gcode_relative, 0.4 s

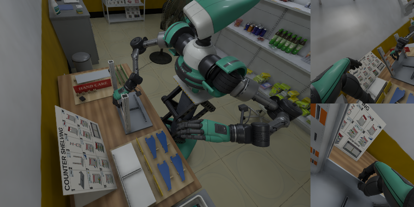R 481 -102 843, 8 -2 -100, 100 -2 8, 0, tips 15 38 124, 24 52 125, 6 52 125, -10 43 56, -22 42 51. L 303 346 1097, 35 -40 -85, -75 43 -51, 96, tips 15 12 123, 21 -106 124, 4 -106 125, -13 -107 122, -28 -104 102. Base. Camera 596 524 1582, -35 -56 -75, -90 43 9

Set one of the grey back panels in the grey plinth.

T1 G91 G1 X0.4 Y0.2 Z-13.6
